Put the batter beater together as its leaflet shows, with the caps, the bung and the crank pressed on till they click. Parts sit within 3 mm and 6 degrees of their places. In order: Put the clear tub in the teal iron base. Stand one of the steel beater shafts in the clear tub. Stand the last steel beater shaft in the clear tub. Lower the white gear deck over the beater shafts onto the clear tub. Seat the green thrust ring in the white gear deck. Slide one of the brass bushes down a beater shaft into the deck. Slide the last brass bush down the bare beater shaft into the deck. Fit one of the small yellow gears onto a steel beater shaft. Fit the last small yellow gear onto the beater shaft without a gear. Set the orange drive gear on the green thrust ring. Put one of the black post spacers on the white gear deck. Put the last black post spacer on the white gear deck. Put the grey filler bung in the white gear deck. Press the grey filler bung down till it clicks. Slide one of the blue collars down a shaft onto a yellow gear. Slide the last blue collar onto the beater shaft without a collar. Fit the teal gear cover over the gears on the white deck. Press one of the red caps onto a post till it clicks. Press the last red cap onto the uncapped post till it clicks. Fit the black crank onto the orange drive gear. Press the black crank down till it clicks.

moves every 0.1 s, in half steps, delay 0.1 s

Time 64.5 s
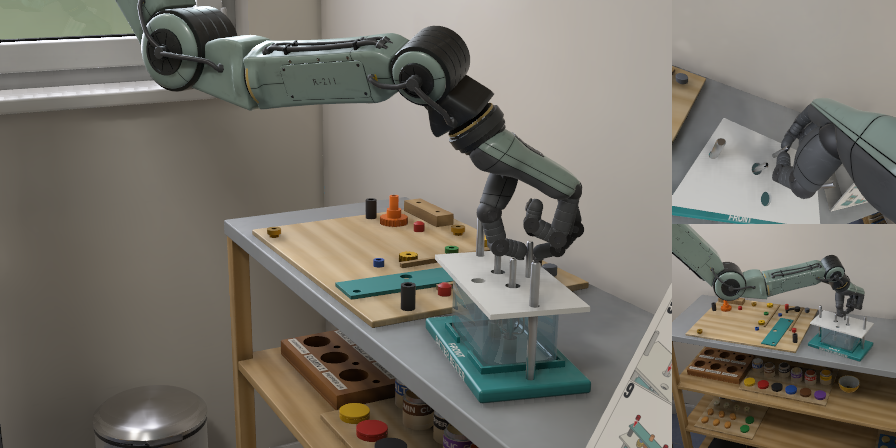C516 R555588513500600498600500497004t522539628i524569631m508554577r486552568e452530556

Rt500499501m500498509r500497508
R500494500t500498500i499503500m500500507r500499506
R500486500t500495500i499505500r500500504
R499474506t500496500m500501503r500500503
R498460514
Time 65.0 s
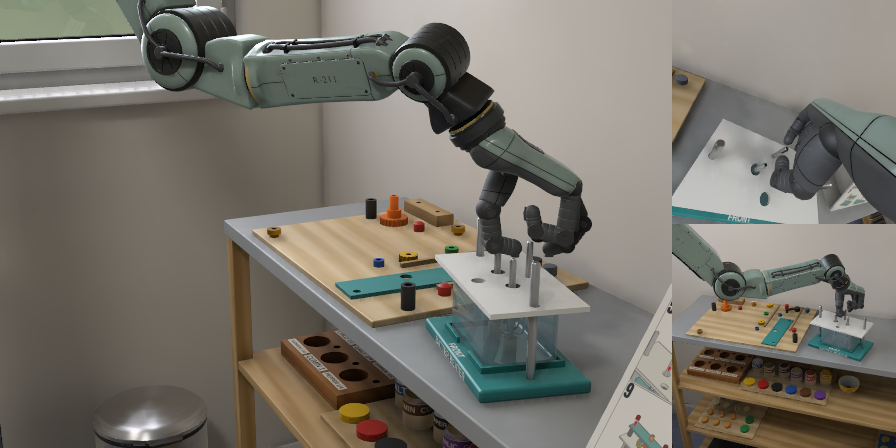C516 R555586513500600498600500497015t522532628i523579630m508552588r486548578e452530557

R496458533502498500500i500501500
R493468557
R492484580504496500500
R490498596504496500500
R489512604504494500500
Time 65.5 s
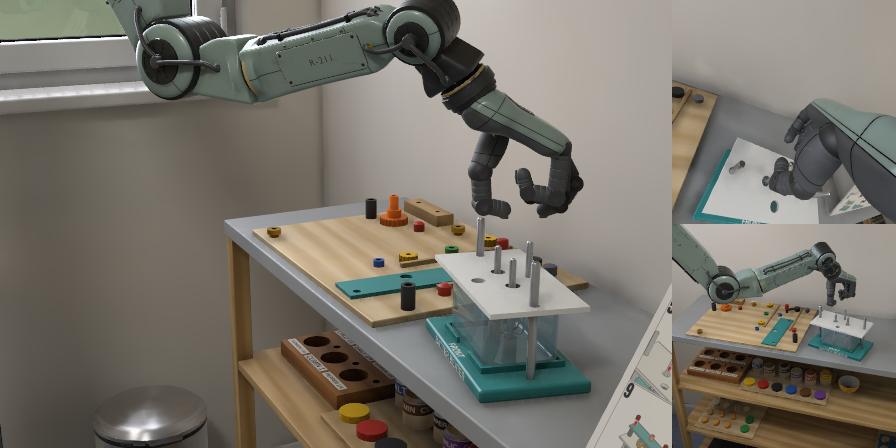C516 R553578527501600499600499499017t522531629i523581630m508553589r486548580e447536565

R489520604504494500500
R488526602506496499500
R488530602506496497500
R488532602506494497500
R488534600504494500500
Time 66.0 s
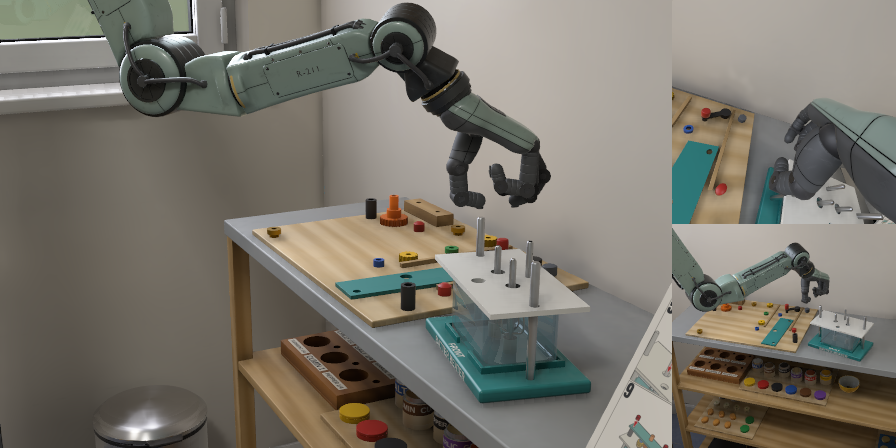C516 R550585556503600503600497503017t522531629i523581630m508553589r486548580e437543577

R488538598504494500500
R488542598506494499500
R488542598506496497500
R490542596504496498500
R487544594504494500500
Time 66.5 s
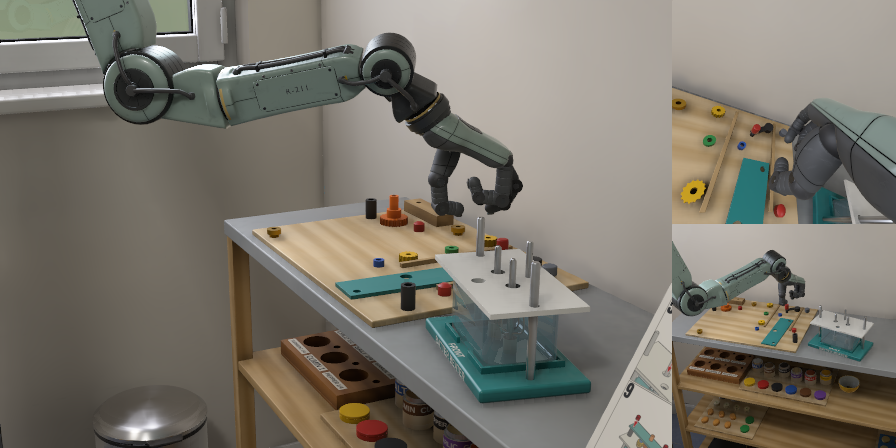C516 R547595584503600507600496508017t522531629i523581630m508553589r486548580e430546585

R489544592506494499500
R490544582
R492540567504498498500
R494532549504498498500
R495522529
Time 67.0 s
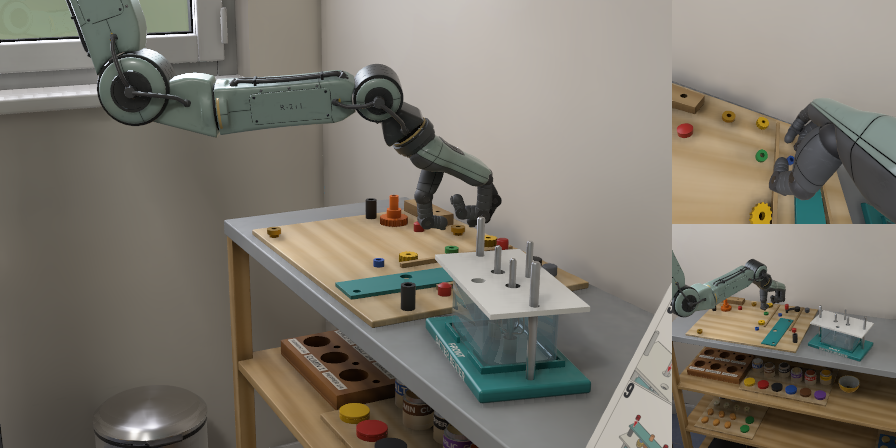C516 R545607606504599510599495511017t522531629i523581630m508553589r486548580e427547590

R499512512502498500500
R500504504
hold
hold
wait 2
R500508498
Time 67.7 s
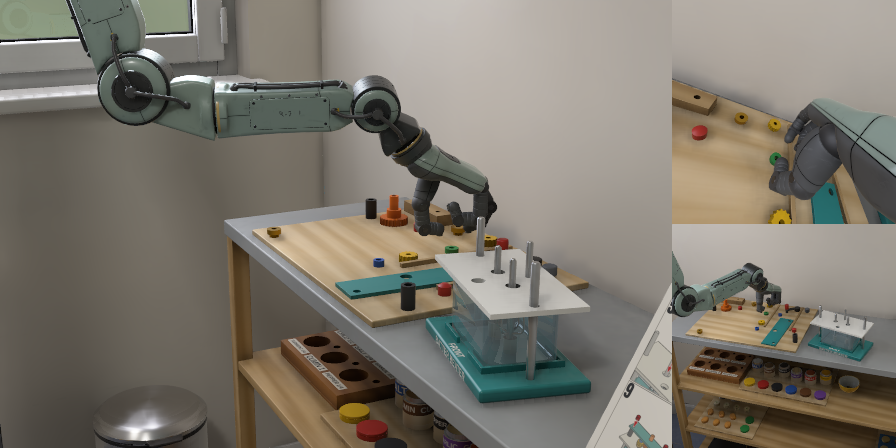C516 R544609609504599511599495512017t522531629i523581630m508553589r486548580e427547590

R500516498
R500526500
R500532500
R500528500
R500518500
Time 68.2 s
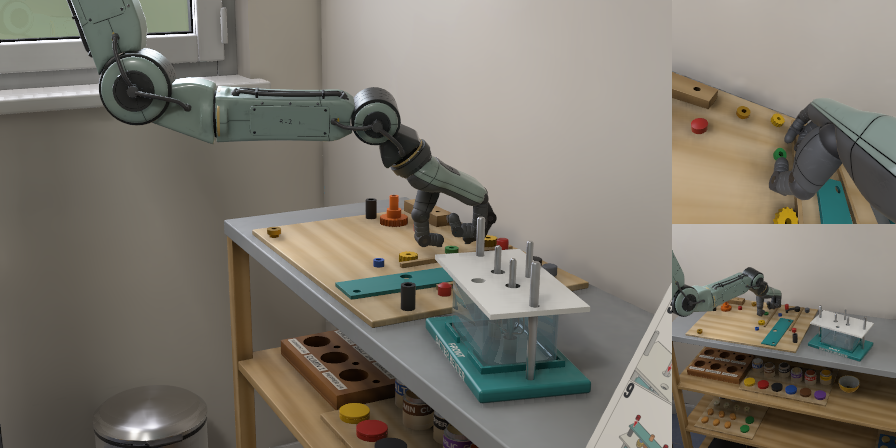C516 R544616609504599511599495512017t522531629i523581630m508553589r486548580e428547590

R500508500
R500502500
Rt500502500i500498500
Rt500505500i500495500
hold
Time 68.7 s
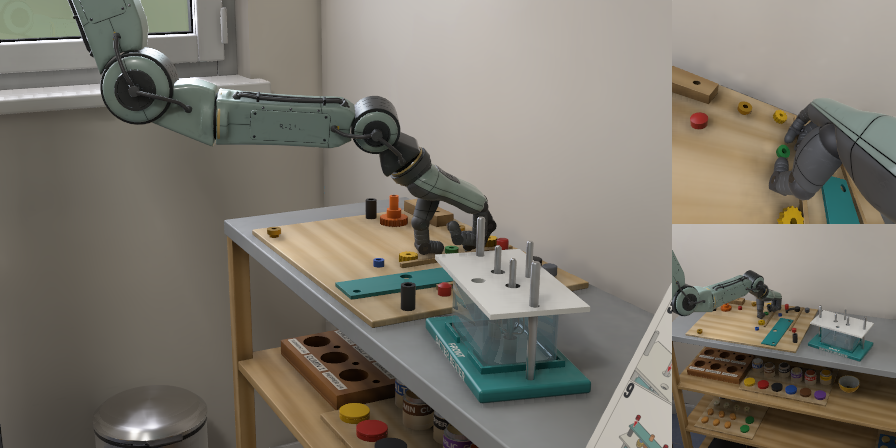C516 R544617609504599511599495512016t522532629i523580630m508553589r486548580e428546590

Ri500495500
Ri500495500
Rt500502500i500495500
Rt500503500i501495500
Rt500499500i500499500
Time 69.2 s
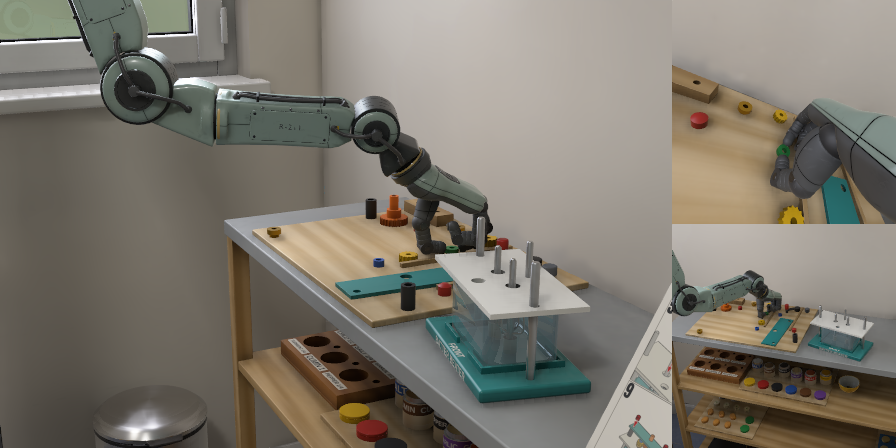C516 R544617609504599511599495512008t522536629i524572631m508553589r486548580e428547590

Rt500501499i500498499m500500499r500500499
Rt501503498i501497497m500499496r500500496
Ri501497498
Rt501504499i501496499m500500496r500500496
Rt500503499m500500496r500500497
